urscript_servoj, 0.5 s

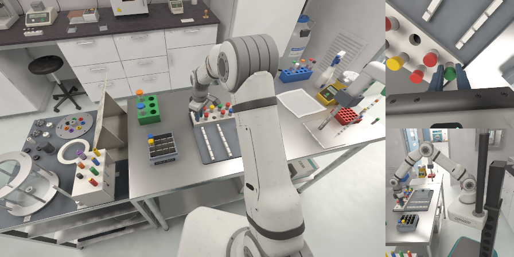R joints -27 43 92 0 45 -44, 584 271 58, 0 0 -100, -95 32 0, 21. Torso joints 554. Base. Head 13 51. Camera -2 167 700, 61 14 -78, 23 -97 0
servoj([-0.4769, 0.7420, 1.6033, 0.0019, 0.7916, -0.7698])
rq_move(206)
set_torso([0.554])
set_base([0.000, 0.000, 0.0000])
set_head([0.2270, 0.8900])

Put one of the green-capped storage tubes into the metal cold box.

servoj([-0.4769, 0.7060, 1.5940, 0.0012, 0.8374, -0.7694])
rq_move(217)
